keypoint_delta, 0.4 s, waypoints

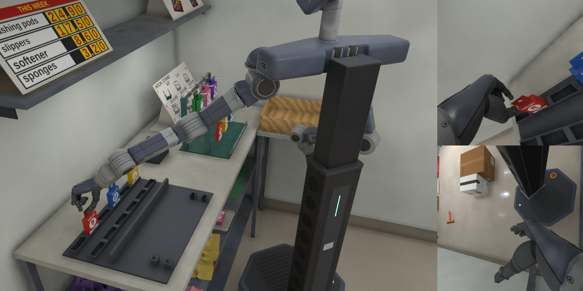R 538 965 1427, 87 43 25, -20 76 -62, 96, tips 15 -12 123, 21 106 124, 4 106 125, -13 107 122, -28 104 102. L -443 818 948, -19 96 -22, 97 14 -22, 6, tips 15 -32 124, 16 -62 125, 7 -44 74, -10 -40 66, -21 -39 59. Base. Camera 944, 1 51 86, 100 -1 0

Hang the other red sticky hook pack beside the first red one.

R500500500 L500506499495499502503501500t500497500i500504500r500500499l500500500 B500500500
